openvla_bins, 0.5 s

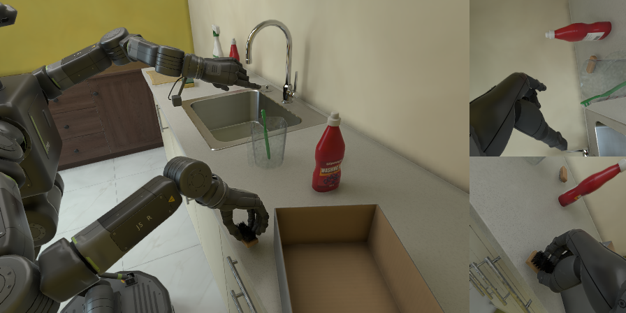R 24 171 668, 21 91 36, 75 -39 54, 22, tips 16 28 124, 21 67 125, 4 64 125, -13 63 121, -28 64 109. L 21 -207 865, 57 11 82, -81 -8 57, 70, tips 15 12 123, 15 -101 125, 7 -44 74, -10 -40 66, -22 -39 59. Camera 541, -6 -85 -53

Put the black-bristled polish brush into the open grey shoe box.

127 116 121 128 128 128 21 128 129 128 128 128 128 128 128 128 128 128 128 128 128 128 128 128 128 128 128 128 186 128 128 128 128 128 128 128 128 128 128 128 128 128 128 128
